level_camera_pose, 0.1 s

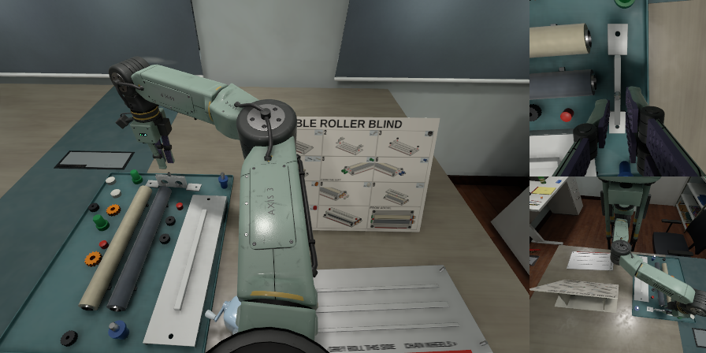R -292 482 553, 0 100 0, 11 0 99, 16. Base. Head 2 45. Camera 1344, 0 70 71, 100 0 0
R427620388500600500511500599016 B500500500 E500500

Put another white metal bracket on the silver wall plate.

R427622388 E501500
